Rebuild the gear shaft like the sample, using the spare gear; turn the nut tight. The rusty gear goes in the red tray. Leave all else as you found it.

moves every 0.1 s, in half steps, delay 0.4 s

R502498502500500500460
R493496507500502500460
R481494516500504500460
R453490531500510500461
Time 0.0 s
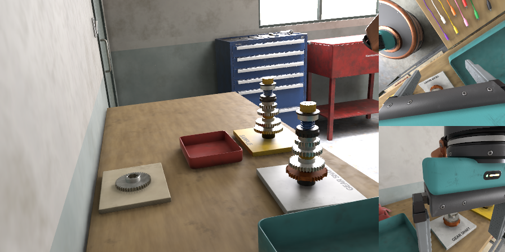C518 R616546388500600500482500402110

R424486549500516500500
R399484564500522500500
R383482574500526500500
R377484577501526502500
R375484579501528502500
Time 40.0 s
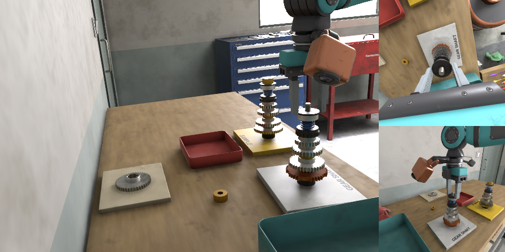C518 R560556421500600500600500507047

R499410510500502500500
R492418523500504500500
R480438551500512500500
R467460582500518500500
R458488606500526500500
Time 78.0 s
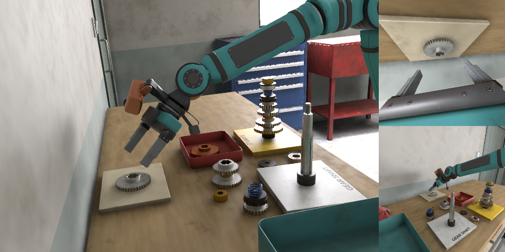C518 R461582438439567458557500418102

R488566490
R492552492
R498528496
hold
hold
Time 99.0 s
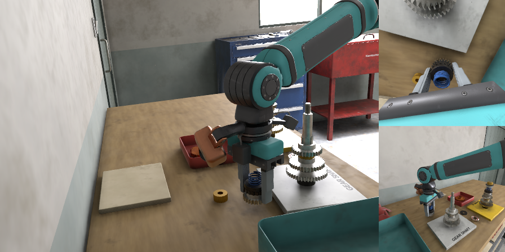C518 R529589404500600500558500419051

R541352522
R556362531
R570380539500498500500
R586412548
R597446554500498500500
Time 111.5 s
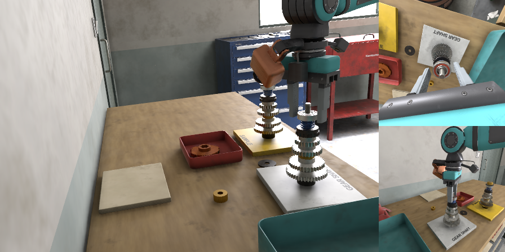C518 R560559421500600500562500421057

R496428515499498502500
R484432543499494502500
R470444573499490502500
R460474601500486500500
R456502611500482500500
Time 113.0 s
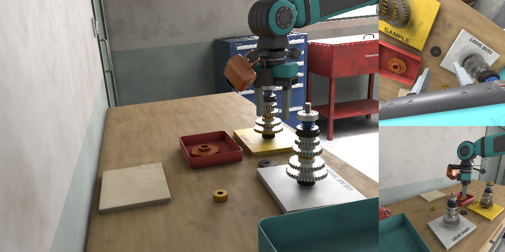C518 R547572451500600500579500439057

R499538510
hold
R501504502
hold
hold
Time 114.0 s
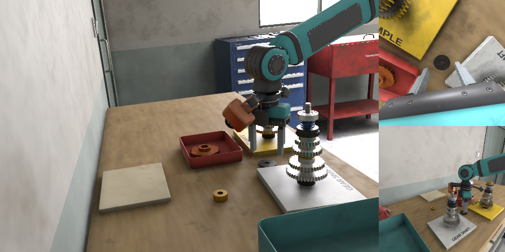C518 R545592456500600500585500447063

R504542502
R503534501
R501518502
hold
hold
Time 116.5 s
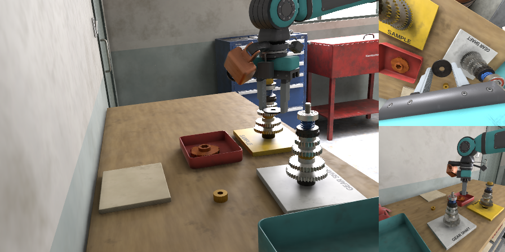C518 R549555446500600500572501431047

R547496394500514500500
R538512417500512500500
R528520445
R516516474
hold
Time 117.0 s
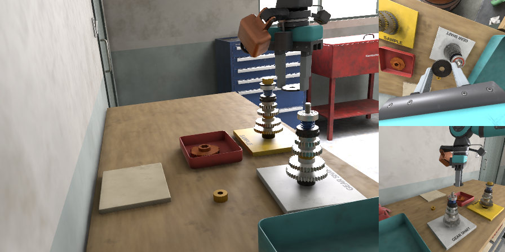C518 R557545428500600501564501423047

hold
R503498500
hold
hold
R502506501
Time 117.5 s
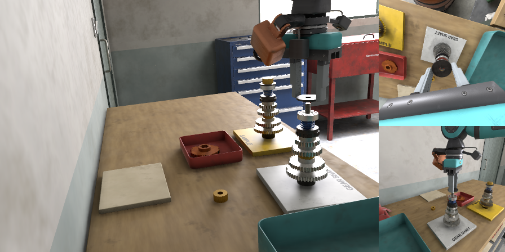C518 R560549421500600500562500421047

R502516501
R502528501
R502536501
R502532501
R502526501
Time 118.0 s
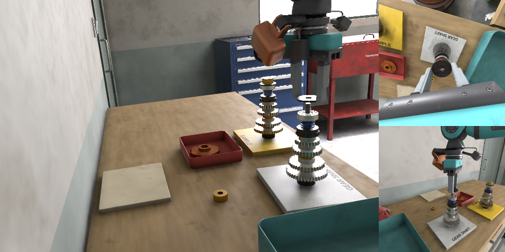C518 R560550421500600500562500421047

hold
hold
R503500502
hold
hold
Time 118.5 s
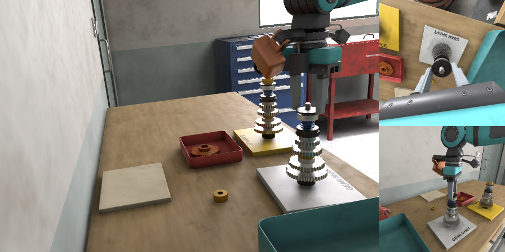C518 R560556421500600500562500421047

R503498502500500500516
hold
hold
hold
R502490501
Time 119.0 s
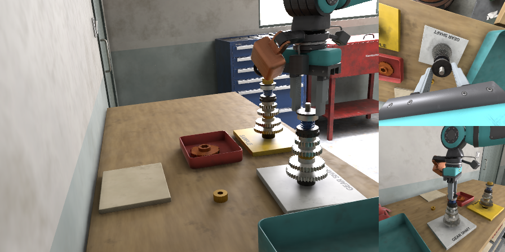C518 R560556421500600500562500421055

R502476501
R497460500500498500500
R486444499500494500500
R460442496500484500500
R425452494500474500500
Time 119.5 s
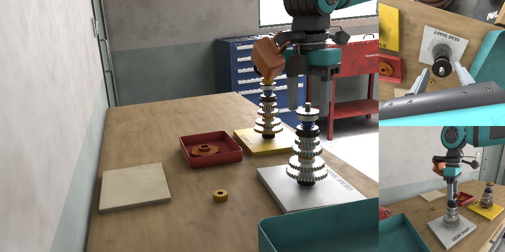C518 R560555421500600500562500421063

R398474491500462500500
R388498490500456500500
R391524490499454501500
R403546492498454501500
R414566493498454501500
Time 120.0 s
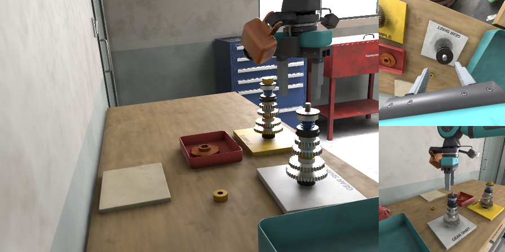C518 R550546420500600500571500429063

R423582494500452500500
R429594493500452500500
R435602495500452500500
R439606495498452501484
R444612496499452503500
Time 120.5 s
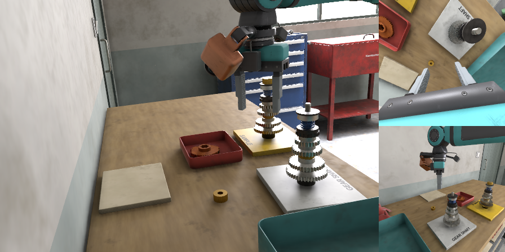C518 R529557418500600500591500458063

R445614496501454502500
R448612496500456502500
R457596496500462500500
R468574498500470500500
R480546498500480500500
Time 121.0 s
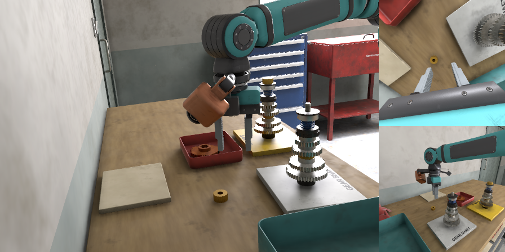C518 R518577417500600500599500487047

hold
hold
hold
hold
R502504502
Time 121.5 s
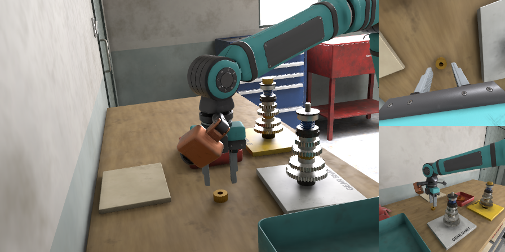C518 R511592416500600500600500507047

R502514502
R502528502
R504540502
R504540500
R504532500
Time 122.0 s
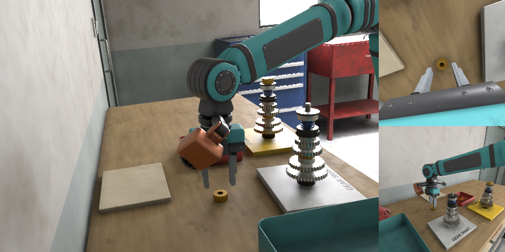C518 R511593416500600500600500507047

hold
R502506502
hold
R502498502500500500460
R502498500500500500460
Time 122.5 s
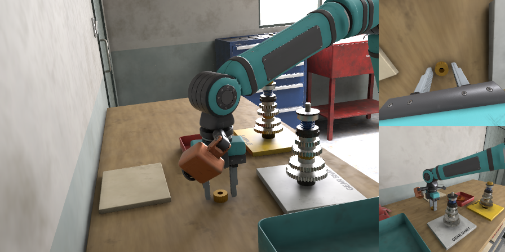C518 R511600416500600500600500507047

R502498500500500500460
R502496500498500500490
R502494502498500500490
R502484502500500500490
R504466502500498502500
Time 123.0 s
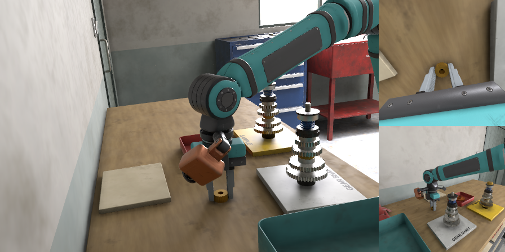C518 R511600416500600500600500507031

R510434503500492502500
R520406503500484502500
R532382505500472500500
R544372505500462500500
R550374505500456500500
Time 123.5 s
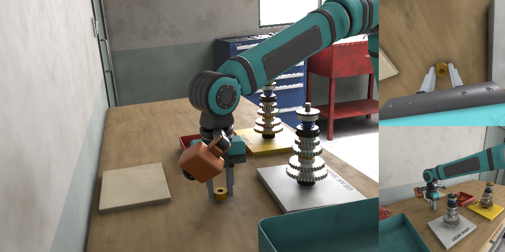C518 R511597416500600500600500508031

R554378507500452500500
R556384509500452500500
R558388509501452498500
R563392509501452498500
R569398510501452498500
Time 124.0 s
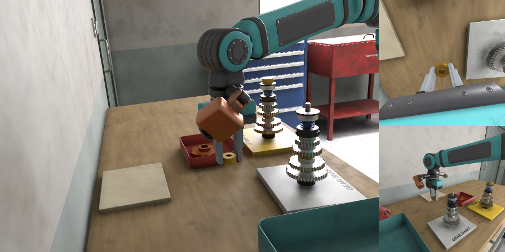C518 R519574417499600500595501532031

R576404509500452500500
R585414509500454500500
R600434512500454500500
R611454513500456500500
R620478513500458500500
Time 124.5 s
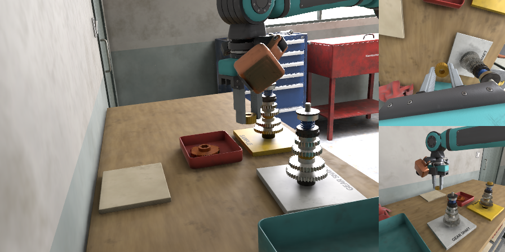C518 R533551418500600500577500564031

R618496514500462500500
R593512512499472498500
R564520509499480498500
R532516506
hold
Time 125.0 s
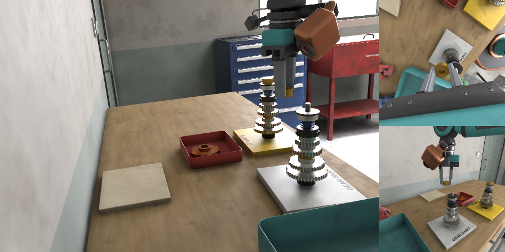C518 R552545420499600500557500582031

hold
hold
hold
R504506502
R504516502
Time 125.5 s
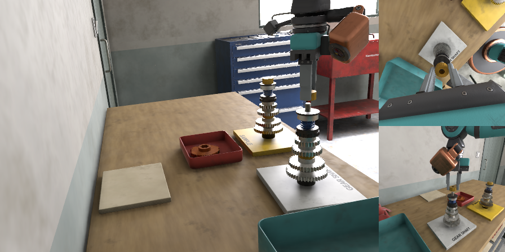C518 R560548421500600500550500587031

R504524502
R503526501500508500500
R503518501500546500500
R503510501500590500500
R503500501500624500500
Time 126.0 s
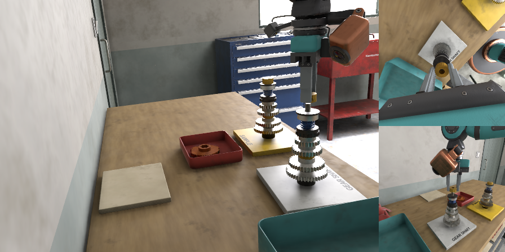C518 R560551421500600500550500587031

R503498503500640500500
R503498503500646500500
R504498502500648500500
R503498503500648500500
R504498502500648500500
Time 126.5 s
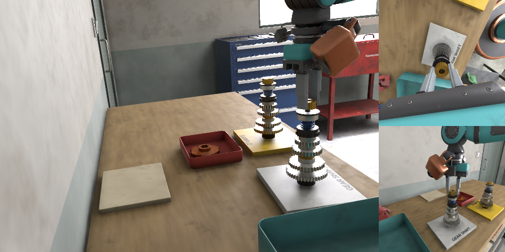C518 R560553421500600500593500538031

R502498502500648500500
R503498503500650500500
R504498502500650500500
R504498502500648500500
R503498502500648500500
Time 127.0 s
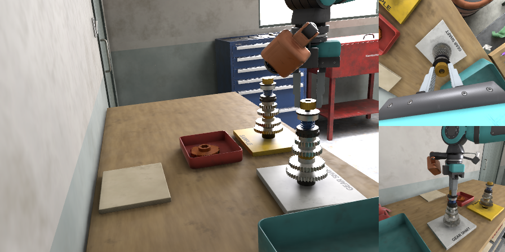C518 R560553421500600500581500441031

R504498502500648500500
R504498501500648500500
R504498502500648500500
R504498501500648500500
R503498501499648498500
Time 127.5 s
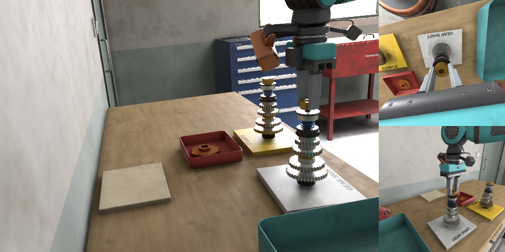C518 R560553421500600500493500400031

R504496502499648498500
R504496501499648499500
R503496502500648500500
R504496501500650500500
R504496501498650500500
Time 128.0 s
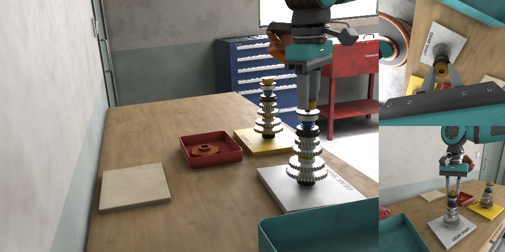C518 R560553421500600500417500445031

R504498500498634500510
R502498501500556500507
R503498501500466500500
R501498502500394500500
R501496502500360500500
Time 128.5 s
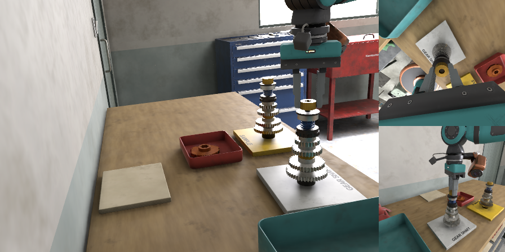C518 R560553421500600500413500548041

R503496501500350500500
R502496502500348502500
R502498500500348502500
R504498501499348502500
R503498502500348500500
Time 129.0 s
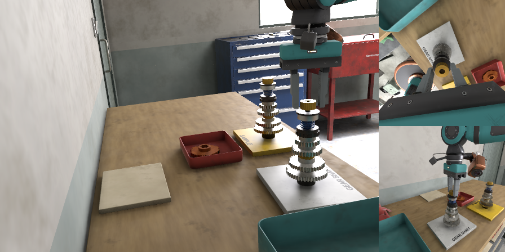C518 R560553421500600500400500490038

R503498503500348500500
R501496502500348500500
R501496502500348500500
R502496502498348500500
R502498502498348502500
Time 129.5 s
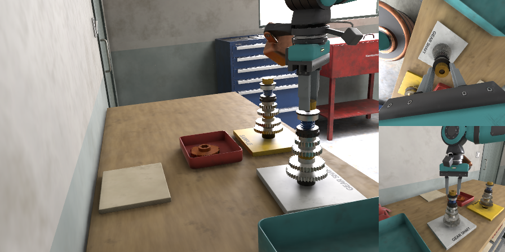C518 R560553421500600500458500409038

R504498503498348502500
R504498502499348502500
R503496502500346500500
R501496501500346500500
R501496502500348500500
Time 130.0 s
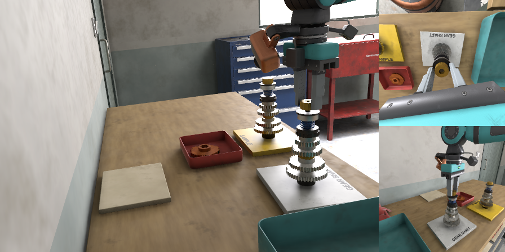C518 R560553421500600500566500424038

R503498501500356500500
R502498502500394500500
hold
hold
hold
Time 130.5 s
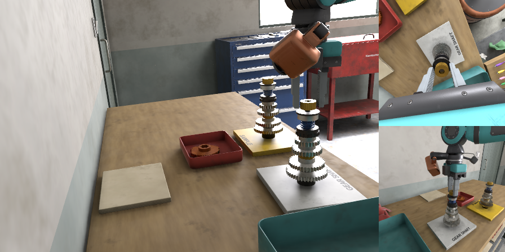C518 R560553421500600500600500508038

hold
hold
R504496501500546500462
R504498501500592500500
R504498501500632500500
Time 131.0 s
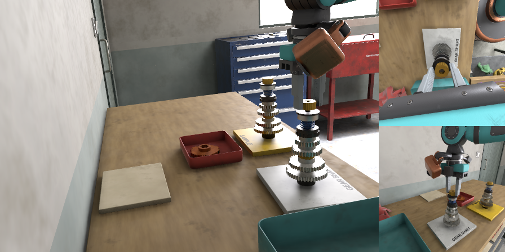C518 R560553421500600500594500534038

R504498501500648502500
R502498502500652500500
R502498502500654500500
R503498501500652500500
R503498500500652500500
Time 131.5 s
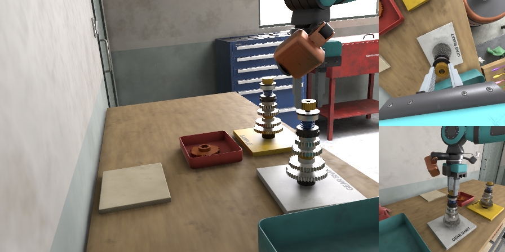C518 R560553421500600500595500468031

R503496500500652500500
R503496502500652500500
R504496501500652500500
R504496502500652500500
R502496502500654500500
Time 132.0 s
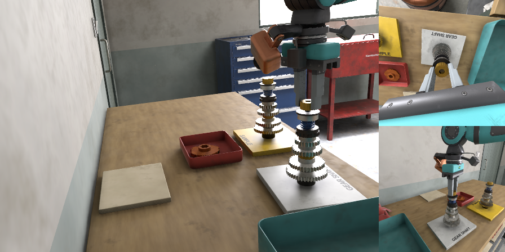C518 R560553421500600500530500404031

R503496501500654500500
R503496501500654500500
R504496502500652500500
R503496502500652500500
R504496502500652500500
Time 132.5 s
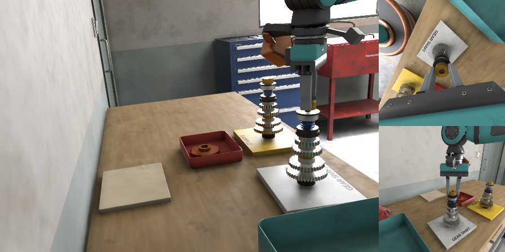C518 R560553421500600500432500427031

R504496501500652500500
R504496502500638500510
R502496502500560500507
R503496501500470500500
R501498502500394500500
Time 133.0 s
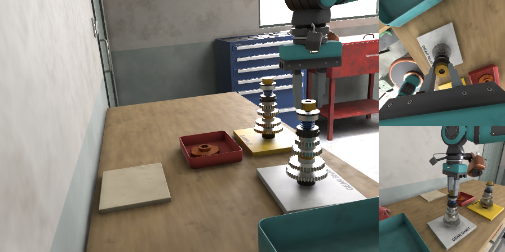C518 R560553421500600500405500532031

R501498502500360500500
R503498501500350500500
R502498502500348500500
R504498502500346500500
R502498501500346500500
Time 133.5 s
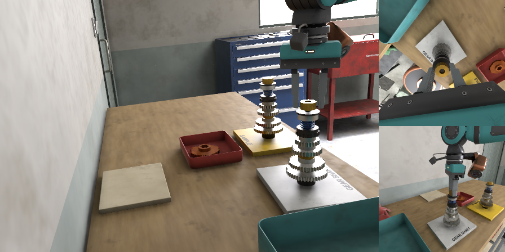C518 R560553421500600500401500512038

R503498502500346500500
R501496501499348501500
R503496500498348501500
R503496501499348503500
R502498502500348502500
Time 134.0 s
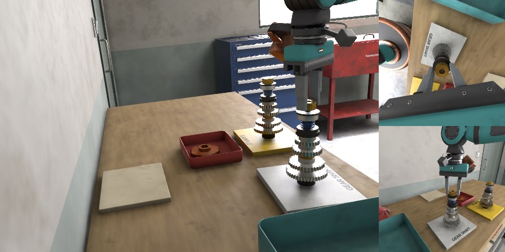C518 R560553421501600500449500414038

R502498502500348502500
R502498502500348500500
R503498503500348500500
R503496502500348500500
R503496503500348500500
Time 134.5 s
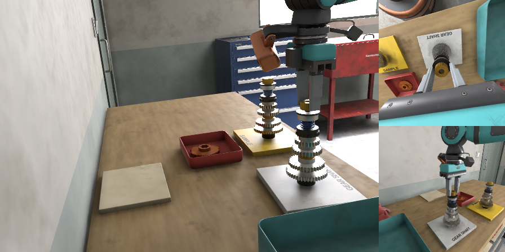C518 R560553421500600500539500408038

R503496501500348500500
R503498501500348500500
R502498502500348500500
R502498502500348500500
R501496503500348500500
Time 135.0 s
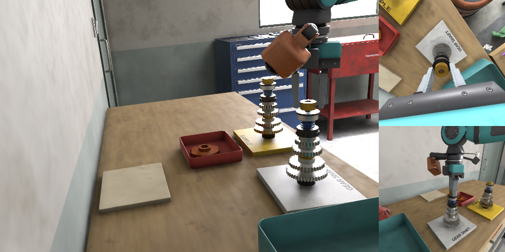C518 R560553421500600500599500488038

R502496501500354500500
R502496501500394500500
R503498500499438498500
hold
R503498501
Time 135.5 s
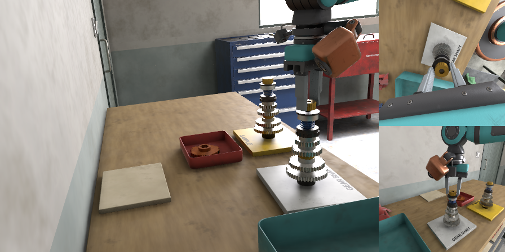C518 R560553421499600500553500585038

hold
hold
R503498503500548500462
R503498501500594500500
R503498501500634500500
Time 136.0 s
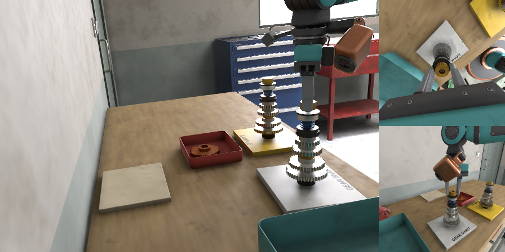C518 R560553421500600500537500593038

R503498501500648500500
R503498503500652500500
R503498502500652500500
R504498502500652500500
R504498503500652500500
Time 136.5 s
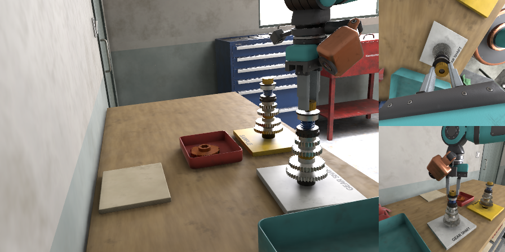C518 R560553421500600500582500557031

R504498502500652500500
R502498501500652500500
R504498503499652498500
R504498502499652498500
R504498501498654499500
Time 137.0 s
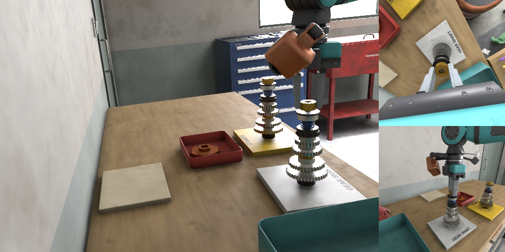C518 R560553421500600500591500458031

R503498502500654500500
R504498501500654500500
R504498502498652500500
R504498501498652500500
R504498501498652501500
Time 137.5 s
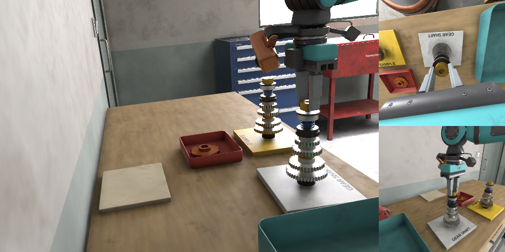C518 R560553421500600500498500400031

R503498501499652498500
R504498502499652499500
R504496501498652499500
R504496502498652499500
R504496501498652500500
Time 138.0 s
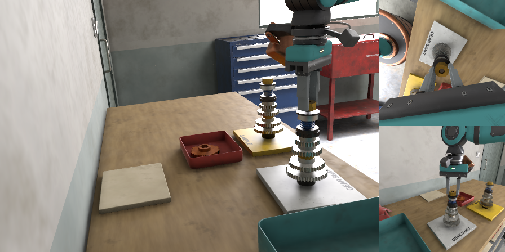C518 R560553421500600500413500451031

R504496500498638500510
R502496502500560500507
R503496501500470500500
R501498502500394500500
R501498502500360500500
